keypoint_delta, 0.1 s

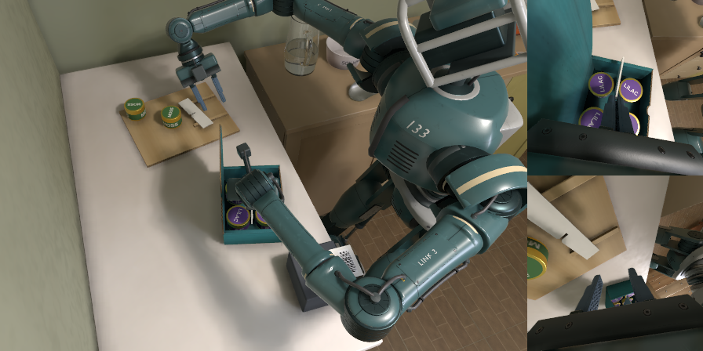R -108 858 887, 40 83 -38, 89 -26 37, 46. L 3 862 596, -4 82 57, 100 1 5, 2. Base. Camera 961, 3 80 59, 100 -4 0

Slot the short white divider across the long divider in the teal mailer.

R479507517489503503485516518 L500500500496500500505500500
